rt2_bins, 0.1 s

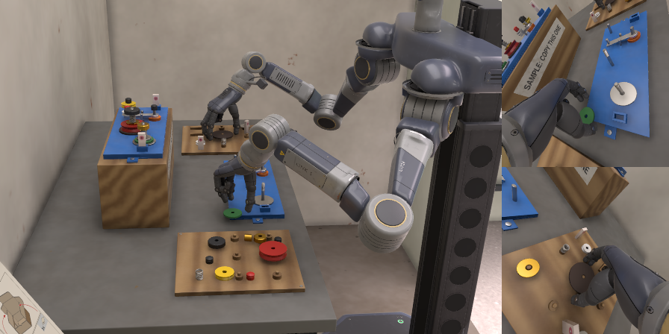R 506 -349 16, 0 0 -100, 91 42 0, 77, tips 15 1 125, 23 92 126, 6 92 126, -10 40 66, -21 39 60. L 493 147 29, 0 0 -100, -61 79 0, 56, tips 15 -11 124, 24 -82 125, 6 -82 125, -10 -40 66, -21 -39 60. Base. Camera 588 1461 693, -9 -91 -40, -100 9 2

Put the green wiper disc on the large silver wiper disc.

0 128 128 128 128 128 128 51 128 128 128 128 128 128 128 128 128 128 128 128 128 128 128 129 129 128 128 128 133 107 128 128 128 128 128 128 128 128 128 128 128 128 128 128 128 128 128 128
